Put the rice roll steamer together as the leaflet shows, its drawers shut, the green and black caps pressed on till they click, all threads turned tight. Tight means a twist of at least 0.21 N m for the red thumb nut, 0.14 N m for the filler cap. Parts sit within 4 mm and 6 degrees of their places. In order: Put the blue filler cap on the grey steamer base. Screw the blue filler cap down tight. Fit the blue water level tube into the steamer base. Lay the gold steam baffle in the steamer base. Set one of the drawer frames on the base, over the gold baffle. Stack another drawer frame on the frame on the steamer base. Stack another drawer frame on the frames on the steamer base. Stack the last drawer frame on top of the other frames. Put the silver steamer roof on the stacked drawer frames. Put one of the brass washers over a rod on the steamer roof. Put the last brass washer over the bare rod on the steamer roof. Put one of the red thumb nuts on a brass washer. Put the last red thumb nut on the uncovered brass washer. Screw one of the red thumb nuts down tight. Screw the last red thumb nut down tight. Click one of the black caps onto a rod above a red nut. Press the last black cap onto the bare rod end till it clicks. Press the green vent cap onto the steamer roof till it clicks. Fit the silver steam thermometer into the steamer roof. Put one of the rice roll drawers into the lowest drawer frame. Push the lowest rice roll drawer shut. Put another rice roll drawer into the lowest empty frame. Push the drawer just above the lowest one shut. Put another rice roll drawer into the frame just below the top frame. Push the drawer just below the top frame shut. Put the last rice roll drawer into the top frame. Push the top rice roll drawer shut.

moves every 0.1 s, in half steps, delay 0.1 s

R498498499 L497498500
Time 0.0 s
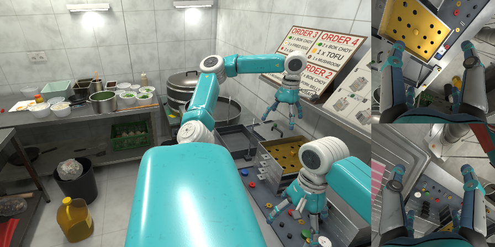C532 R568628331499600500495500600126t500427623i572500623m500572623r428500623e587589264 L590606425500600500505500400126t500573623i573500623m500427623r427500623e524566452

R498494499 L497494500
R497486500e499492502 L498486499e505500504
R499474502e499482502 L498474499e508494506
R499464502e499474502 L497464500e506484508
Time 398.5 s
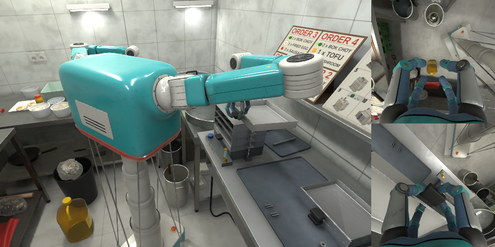C532 R546608439501600493482507598037t500474622i520500622m500524622r477500622e568546375 L422622553500600500592500462040t500526623i526500623m500473623r473500623e349566551

R398488568e519512645
R398494568500496500500e505506646
R401498571499494502500i461501469r541501467
R404502573499492504500i461501469r541501467
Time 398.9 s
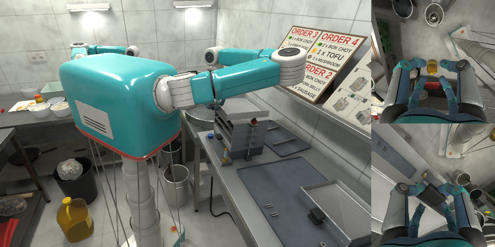C532 R524606454502600493479508598037t500474622i520500622m500524622r477500622e572549406 L422622553500600500592500462040t500526623i526500623m500473623r473500623e349566551

R410514573499492504500i461501469r541501467
R415526569499494504500i461501469r541501467
R427540556502494504500i461501469r541501467
R439556540i461502469r541501467
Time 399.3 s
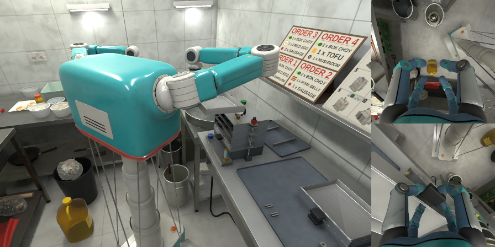C532 R505609471499600491474509596037t500474622i520500622m500524622r477500622e564553435 L422622553500600500592500462040t500526623i526500623m500473623r473500623e349566551

R452574520506498500500i461502469r541502467
R459588505507498498500i461502469r541502467
R467598493507498495500i461502469r541502467
R475604486508500494500i461502469r541502467
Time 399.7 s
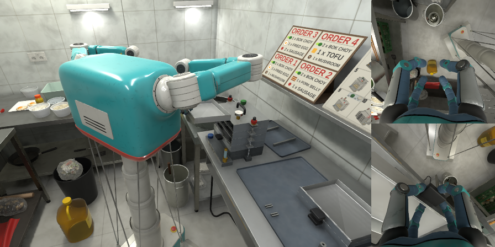C532 R493626477498600493472506596037t500474622i520500622m500524622r477500622e558564448 L422622553500600500592500462040t500526623i526500623m500473623r473500623e349566551

R483598483508500494500i461502469r541502467e484560513
R490584481508500494500i461502469r541502467e486550507
R497566485507500495500i461502469r541502467
R503548490505502497500i461502469r541502467
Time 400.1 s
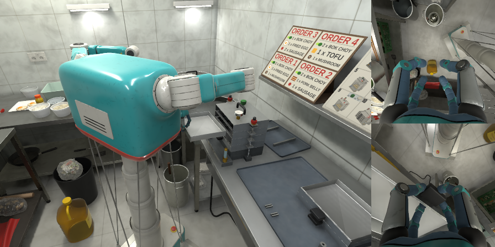C532 R490648474502600498472502596037t500474622i520500622m500524622r477500622e554577451 L422621553500600500592500462040t500526623i526500623m500473623r473500623e349566551

R514530493504502495500i461502470r541502467
R518518497i461502470r541502467
R513506500i461502470r541502467
Ri461502470r541502467
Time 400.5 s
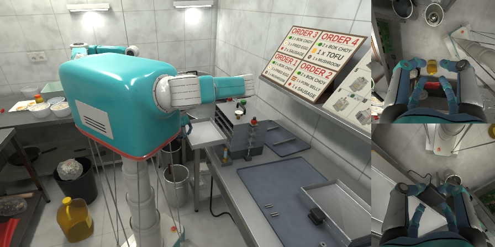C532 R492656473504600501473500596037t500474622i520500622m500524622r477500622e554582449 L422622553500600500592500462040t500526623i526500623m500473623r473500623e349566551

Ri461502470r541502467
R498496499i461502470r541502467
Ri461502470r541502467
R503498500501500496500i461502470r541502467
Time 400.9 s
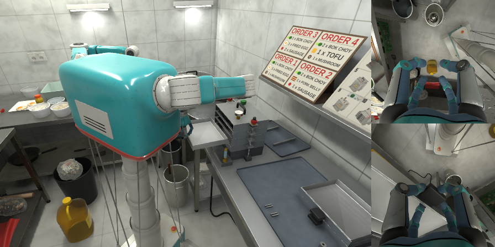C532 R493657473504600501473500596037t500474622i520500622m500524622r477500622e555582448 L422622553500600500592500462040t500526623i526500623m500473623r473500623e349566551

R506502502i461502470r541502467
R507502504500498497500i461502470r541502467
R507502504i461502470r541502467
R507502504i461502470r541502467
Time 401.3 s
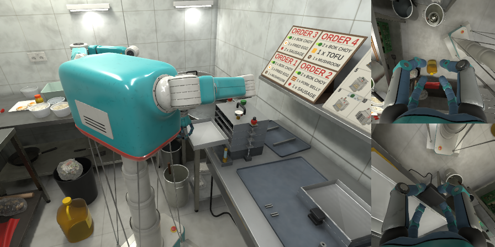C532 R494658474505600501472501596037t500474622i520500622m500524622r477500622e555583448 L422622553500600500592500462040t500526623i526500623m500473623r473500623e349566551

R507504504i461502470r541502467
R509502502i461502470r541502467
R510498501i461502470r541502467
R510496501i461502470r541502467
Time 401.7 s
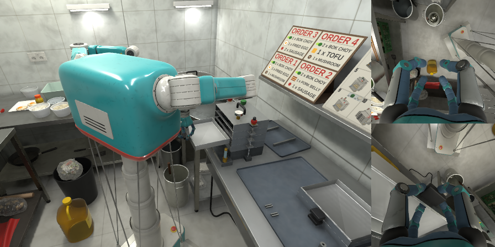C532 R496659475505600501472501596037t500474622i520500622m500524622r477500622e555583447 L422622553500600500592500462040t500526623i526500623m500473623r473500623e349566551

R510496501i461502470r541502467
R510496498i461502470r541502466
R507496495i461503470r541502466
R504496493500502497500i461503470r541502466
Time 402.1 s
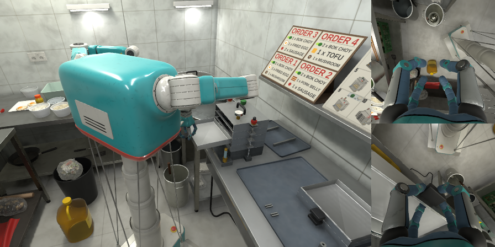C532 R498659475505600501472501596037t500474622i520500622m500524622r477500622e557582446 L422622553500600500592500462040t500526623i526500623m500473623r473500623e349566551

R502496494i461503470r541502466
R504496498501502498500i461503470m500459468r541502466
R506496505501504498500i461503470r541502466
R506496508i461503470r541502466
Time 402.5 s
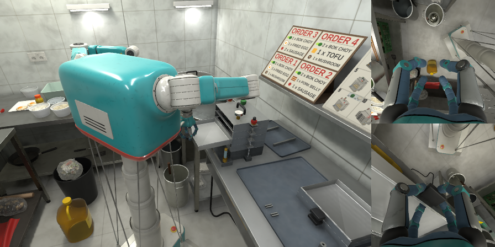C532 R499659474506600500473501596037t500474622i520500622m500524622r477500622e558582445 L422622553500600500592500462040t500526623i526500623m500473623r473500623e349566551

R506496508500502500500i461503470r541502466
R506496505500502500500i461503470r541502466
R503496503i461503470r541503466
Ri461503470r541503466
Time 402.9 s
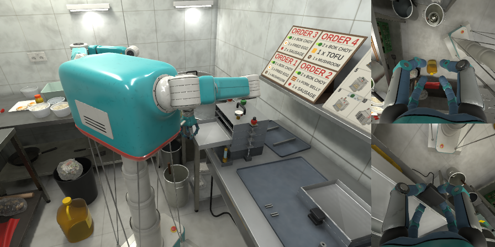C532 R501659476505600500475501597037t500474622i520500622m500524622r477500622e558581444 L422622553500600500592500462040t500526623i526500623m500473623r473500623e349566551

Ri461503470r541503466
Ri461503470r541503466
R507496501i461503470r541503466
R529496509501502498500i461503470r541503466
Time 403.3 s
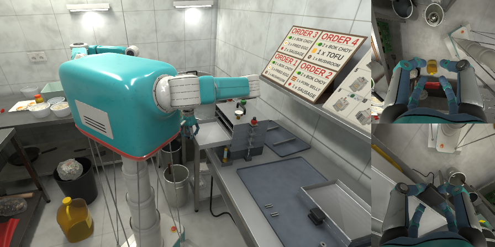C532 R501659476505600500475501597037t500474622i520500622m500524622r477500622e558581444 L422622553500600500592500462040t500526623i526500623m500473623r473500623e349566551

R550496516501504498500i461503470r541503466
R565496519i461503470r541503466
R574496518i462503471r541503466
R577496518i462503471r541503466
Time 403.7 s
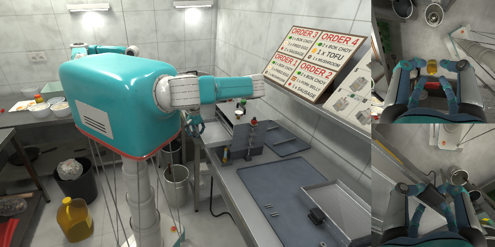C532 R513659480505600500477501597037t500474622i520500622m500524622r477500622e563578437 L422622553500600500592500462040t500526623i526500623m500473623r473500623e349566551

R572496517500502497500i462503471r541503466
R565498516i462503471r541503466
R551498511i462503471r541503466
R526496504i462503471r541503466
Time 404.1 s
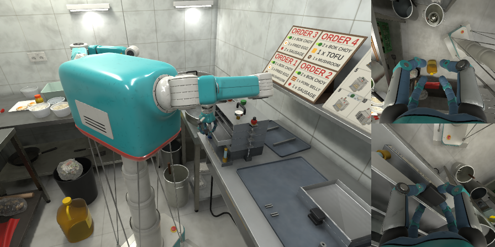C532 R527659483505600500478501598037t500474622i520500622m500524622r477500622e566576433 L422622553500600500592500462040t500526623i526500623m500473623r473500623e349566551

Ri462503471r541503466
Ri462503471r541503466
Rt500529482i462503471r541503466
R500496500500500500500t500519491i474502485m500471484r529502483
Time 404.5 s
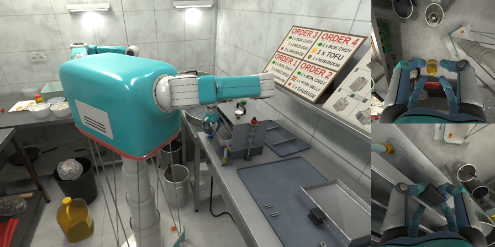C532 R530659484505600500478501598037t500474622i520500622m500524622r477500622e567576432 L422622553500600500592500462040t500526623i526500623m500473623r473500623e349566551

Rt500503499i495500498m500494498r506500498
R498488499t500499500i501500500m500501500r499500500
R497476497t500498500i502500500m500502500r498500500e503482500
R494468498t500497500i503500500m500503500r497500499e503478500
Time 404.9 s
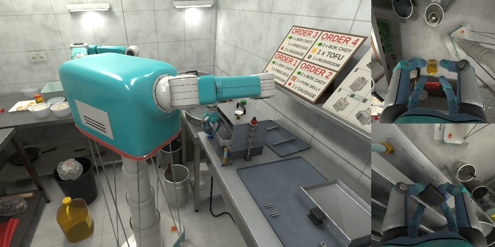C532 R530658484504600500478501598041t500472622i521500622m500525622r476500623e567575432 L422622553500600500592500462040t500526623i526500623m500473623r473500623e349566551

R490464497t500494500i508500500m500507500r492500499e502478501
R475468492t500494501i511500501m500507501r491500500
R449478486t500497501
R430492483i506500501
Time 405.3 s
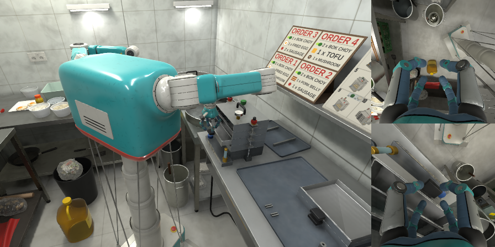C532 R527652483505600500478501598052t500466622i528500622m500531623r469500622e567571432 L422622553500600500592500462040t500526623i526500623m500473623r473500623e349566551

R426502482m500502500
R435514484i502500500
R453528487
R477536493
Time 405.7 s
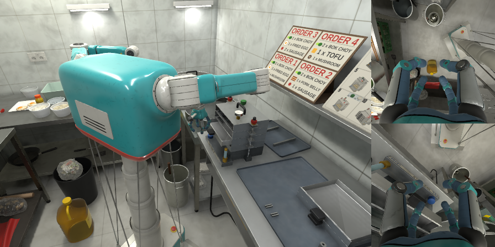C532 R513653480505600500478501598055t500466623i534500623m500534623r465500623e563574439 L422622553500600500592500462040t500526623i526500623m500473623r473500623e349566551

R504532501
R527522505
R545510509
R552502510
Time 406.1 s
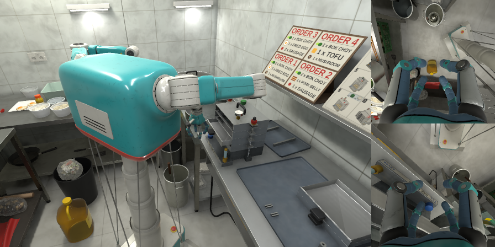C532 R513660480505600500478501598056t500466623i535500623m500535623r465500623e562579439 L422622553500600500592500462040t500526623i526500623m500473623r473500623e349566551

R552498510e514482480
R542498509
R532500506
R520500504
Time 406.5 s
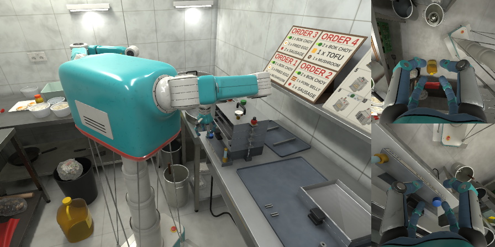C532 R523660482505600500478501598056t500466623i535500623m500535623r466500623e565576435 L422622553500600500592500462040t500526623i526500623m500473623r473500623e349566551

R513500500r498500501
R509500502
R507500501500500500500r496500501
Rr494500501
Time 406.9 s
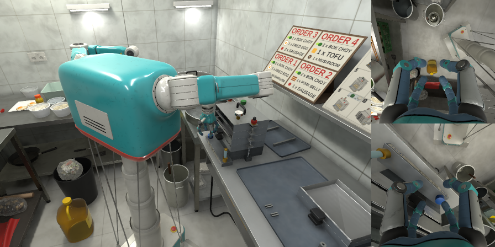C532 R526660483505600500478501598056t500466623i535500623m500535623r469500623e566575434 L422621552500600500592500462040t500526623i526500623m500473623r473500623e349566551

R503502500r493500501
Rr492500501
R496500499t500499500i501500500m500501500r489500501
R483496496
R476490488r489500501
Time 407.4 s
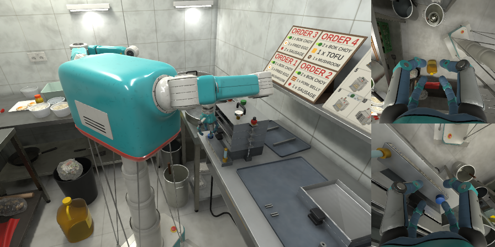C532 R526660483506600500478501598056t500465623i535500623m500535623r468500623e566575434 L422621552500600500592500462040t500526623i526500623m500473623r473500623e349566551

R479482475r497500500
R492478459r503500500
R506480440502502501500
R520484420r504500500
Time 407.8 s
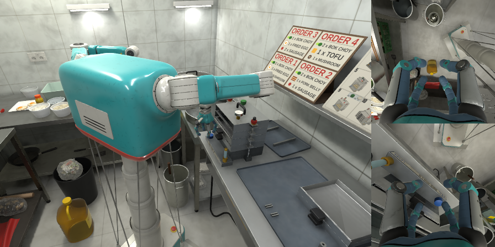C532 R523657478505600500478501598057t500465623i535500623m500535623r460500624e567574432 L422622553500600500592500462040t500526623i526500623m500473623r473500623e349566551

R536486402500502500500
R549486392500502500500
R562490390
R575494390e508456360
